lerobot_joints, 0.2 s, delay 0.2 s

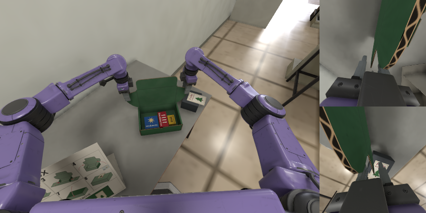R joints 75 25 108 60 -70 -113 -26, 635 -180 196, 0 2 -100, 99 10 0, 33. L joints 83 29 92 73 -63 -103 -8, 600 151 196, 1 -2 -100, -99 -11 0, 36. Torso joints 823. Base. Head -3 54. Camera 124 -3 749, 58 -3 -81, -5 -100 0
{"right_j1.pos": 75.0, "right_j2.pos": 24.8, "right_j3.pos": 107.8, "right_j4.pos": 60.3, "right_j5.pos": -69.7, "right_j6.pos": -112.6, "right_j7.pos": -26.2, "right_grip.pos": 35, "left_j1.pos": 83.1, "left_j2.pos": 29.3, "left_j3.pos": 91.7, "left_j4.pos": 72.8, "left_j5.pos": -62.5, "left_j6.pos": -103.4, "left_j7.pos": -8.1, "left_grip.pos": 38, "t1.pos": 823.5, "forward.pos": 0.0, "left.pos": 0.0, "turn_left.pos": 0.0, "pan.pos": -2.8, "tilt.pos": 54.4}

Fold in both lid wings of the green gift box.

{"right_j1.pos": 75.0, "right_j2.pos": 24.9, "right_j3.pos": 107.6, "right_j4.pos": 60.4, "right_j5.pos": -69.6, "right_j6.pos": -112.6, "right_j7.pos": -25.6, "right_grip.pos": 0, "left_j1.pos": 83.1, "left_j2.pos": 29.5, "left_j3.pos": 91.4, "left_j4.pos": 73.1, "left_j5.pos": -62.5, "left_j6.pos": -103.2, "left_j7.pos": -7.0, "left_grip.pos": 0, "t1.pos": 823.4, "forward.pos": 0.0, "left.pos": 0.0, "turn_left.pos": 0.0, "pan.pos": -2.7, "tilt.pos": 54.4}
